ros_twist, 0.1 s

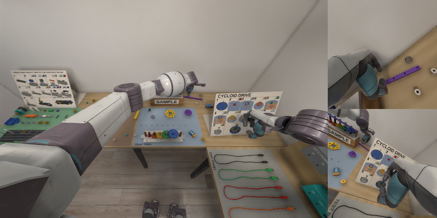R 465 -367 212, 0 0 -100, 100 1 0, 11, tips 24 36 133, 26 80 135, 9 54 93. L 893 -96 50, 0 0 -100, -100 0 0, 13, tips 24 -35 133, 26 -82 135, 9 -54 93. Base. Head 9 50. Camera 123 11 710, 64 10 -76, 15 -99 0

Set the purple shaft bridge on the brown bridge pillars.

right_twist: {linear: {x: 0.000, y: 0.000, z: 0.000}, angular: {x: 0.00, y: 0.00, z: 0.00}}
right_gripper: {position: 0.011}
right_thumb: {thumb_x: 0.000, thumb_y: 0.000, thumb_z: 0.000}
right_index: {index_x: 0.000, index_y: 0.000, index_z: 0.000}
right_middle: {middle_x: 0.000, middle_y: 0.000, middle_z: 0.000}
left_twist: {linear: {x: -0.005, y: -0.001, z: -0.029}, angular: {x: 0.00, y: 0.00, z: 0.00}}
left_gripper: {position: 0.013}
left_thumb: {thumb_x: 0.000, thumb_y: 0.000, thumb_z: 0.000}
left_index: {index_x: 0.000, index_y: 0.000, index_z: 0.000}
left_middle: {middle_x: 0.000, middle_y: 0.000, middle_z: 0.000}
cmd_vel: {linear: {x: 0.000, y: 0.000}, angular: {z: 0.00}}
head: {pan: 0.00, tilt: 0.00}
